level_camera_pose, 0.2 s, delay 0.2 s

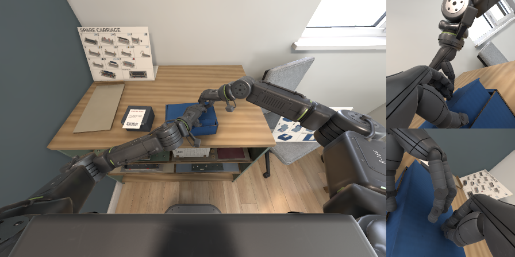R 47 432 426, -22 97 11, -89 -25 39, 0, tips 10 37 103, 19 41 105, 4 44 105, -10 42 102, -23 44 91. L 37 424 359, 38 80 46, -33 58 -74, 46, tips 15 -10 105, 18 -69 105, 4 -68 106, -11 -65 102, -23 -64 92. Base. Head 0 54. Camera 1339, 0 82 58, 100 0 0
R512608357478597511411475539000t500500500i500500500m500500500r500500500l500500500 L509606340538580546467558426046t500500500i500500500m500500500r500500500l500500500 B500500500 E500500

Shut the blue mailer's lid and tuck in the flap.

R512614355t508535476i497481489m501488493 L491599338534577554473563427039t497496500i500503500m500502500r500501500l499499500 E500499
